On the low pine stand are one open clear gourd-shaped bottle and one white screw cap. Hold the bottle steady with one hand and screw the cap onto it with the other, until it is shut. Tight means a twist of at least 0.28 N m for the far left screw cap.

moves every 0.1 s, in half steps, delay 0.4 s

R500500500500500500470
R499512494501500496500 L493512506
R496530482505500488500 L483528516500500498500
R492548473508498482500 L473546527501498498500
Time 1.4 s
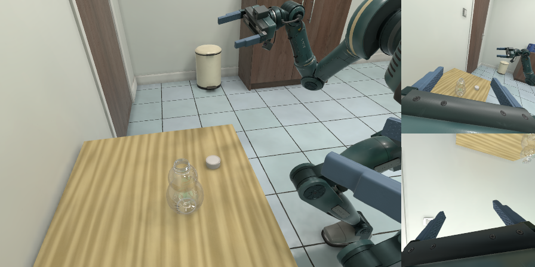C535 R513545440406514469535538414110e604598475 L534537298442507581581511557110e626577244

R490562465511498477500 L467560534501498498500
R488572460512498473500 L462572540499498496500
R488576458514498472500 L458576541499498496500
R490578457513498470500 L459576543499498496500
R490578457513498470500 L459576543501498496500
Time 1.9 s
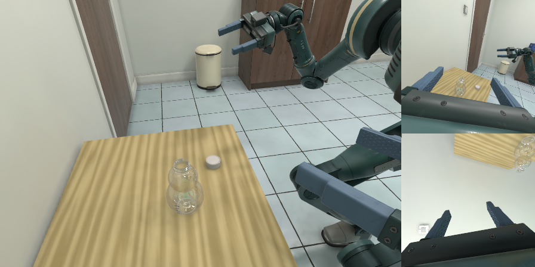C535 R512553435408525469539538416080e604597476 L530544302441507581581510558110e625580245

R490578457513498470500e456494488 L459576543501498496500
R490578457513498470500e452502478 L457578543501498496500
R492578457513498470500e452504472 L459576543499498496500
R492578457513498470500e453506466 L459576543499498494500
R492576457513496470500e454508462 L459576543499498494500
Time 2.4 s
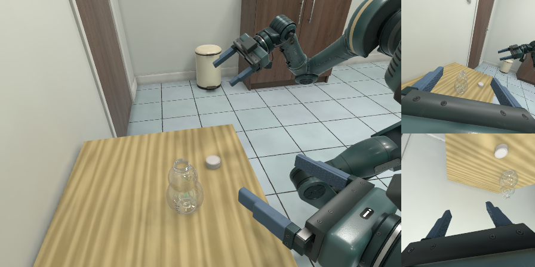C535 R509574424420553473550536422080e597593478 L519565314441509580580507559110e619588252

R490576457513496470500e455510457 L459576543501496496500
R492576457513498470500 L459576543501496496500
R492574457513498470500e454496462 L459578543499498496500
R492570459512498471500e454488470 L460574540499498496500
R495564462511498475500e457482475 L465566535
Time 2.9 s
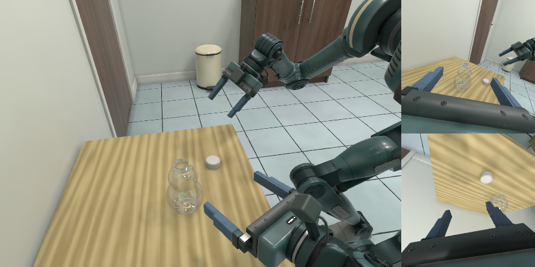C535 R507595412439576480562531428080e584595470 L507586326440512579580504560110e611597263

R497554468509498479500e466486477 L470554530499498496500
R496540476507498484500e473488480 L477542524
R498524484504498489500e481490488 L487526515
R499510494 L495510505
hold
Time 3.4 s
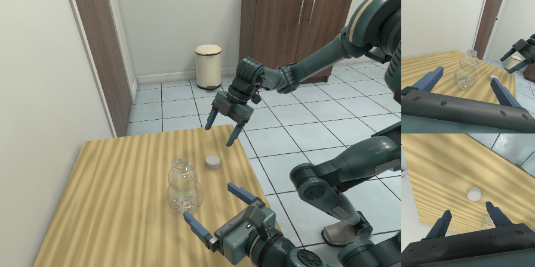C535 R505615401461591490570522432080e572593460 L496605337439513578579501562110e604604277

hold
R500500500500498500500 L498500500
R498504499503490497500 L492502510502500500500
R495508497506478492500 L487504522
R495512497510466489500 L480506536
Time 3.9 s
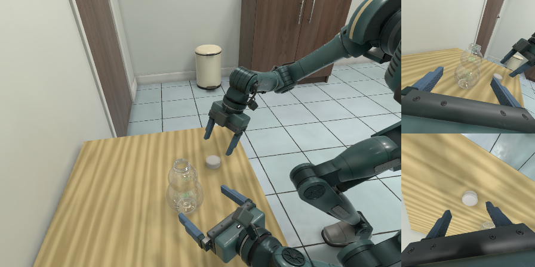C535 R504619398467594492572519433080e568592458 L494610339438514577578501562110e601605281

R497514495511456487500 L475508543500498498496
R495516495511452485500 L473508543
R495516495511452485500 L474508539500500500500
R495516495513452485500 L476506530500500500496
R495516495513452485496 L481504525
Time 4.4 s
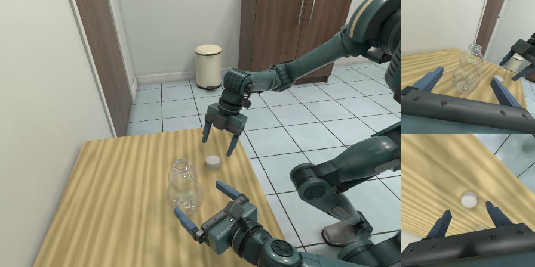C535 R504621398475596491585518450080e565590457 L490611345438514578578500562110e598605285

R493518497511452485500 L483504523500500500496
R493522497511454487496 L483506523
R496530499510464489500 L481504525500500500496
R498534499505478495496e495506481 L481502523
R498530500501490498500 L486504518500500500496
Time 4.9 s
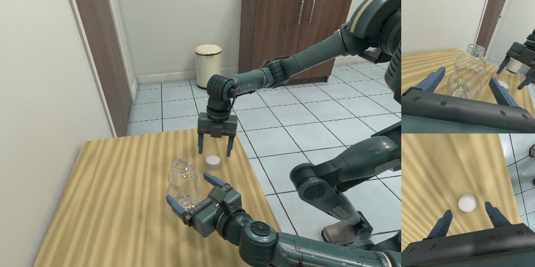C535 R502626397493600495600507494076e558584453 L484612354438514577578499563098e591603293

R500522500500498500496 L491502512
R500512500500500500500 L497502505500500500496
R500504500500500500496
L500500500500500500496
R500498500500500500496
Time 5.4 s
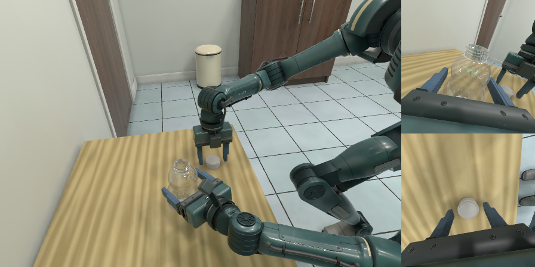C535 R501634396500600500598500518064e556583448 L479613360438514577578499562090e586601299

L500500500500500500496
R500500500500500500496
L500500500500500500496
R500500500500500500496
L500500500500500500496
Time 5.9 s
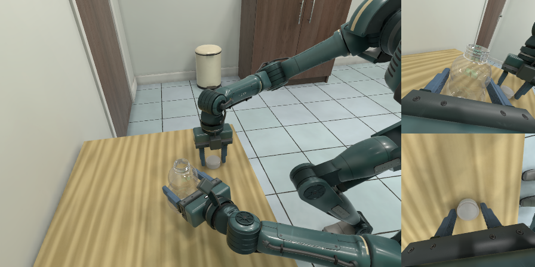C535 R501634396500600500598500518056e556584448 L479613360438514577578499562078e586601300

R500500500500500500496
L500502500500500500496
R500500500500500500496
L500502500500500500496
hold
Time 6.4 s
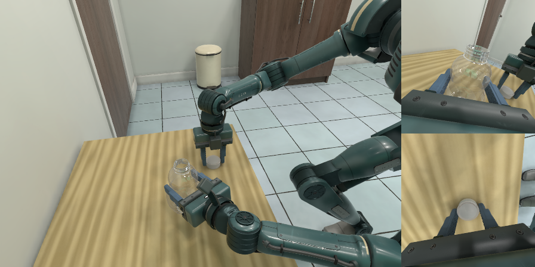C535 R501634396500600500598500518046e556584448 L479613360438514577578500562071e586601300

L500502500500500498506
hold
L500502500500500500506
hold
L500502500500500500506
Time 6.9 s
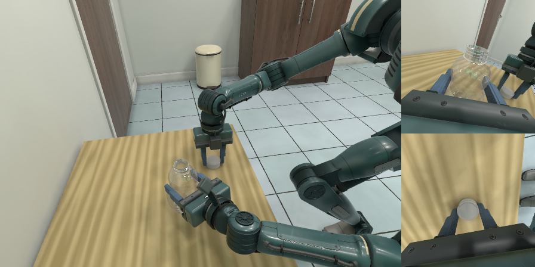C535 R501634396500600500598500518046e556584448 L479613360438513577578500562068e586601300

hold
R500498500500498500500 L500502500500500500506
R498484499500488500500
R497466497500478502500 L502500501
R499450494500466502500 L502496501
R498442492500458500500 L502494501500500500506
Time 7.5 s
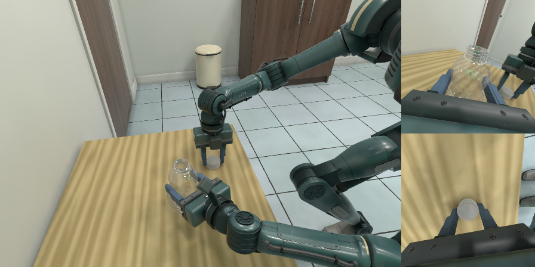C535 R501634396500600500598500518046e556584448 L479613360438514577578499562066e586601300

R495438487500452500500 L502492501
R493438481500450500500 L505494503
R492438473500450500500 L509496504
R489442470500450500500 L512498505
R488444468502450500500e472452476 L510500506
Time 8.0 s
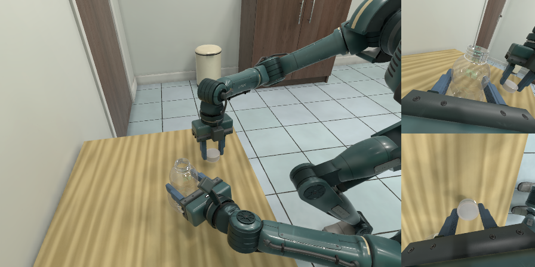C535 R500624395499600500591501541046e553579448 L479613360438514577578500562066e586601299

R486444468500450500500e470442476 L507502504
R486442466500450500500e474440477
R486444468500450500500 L502504501
R485450464500450500500
R485454460500450500500e486450466 L502504501
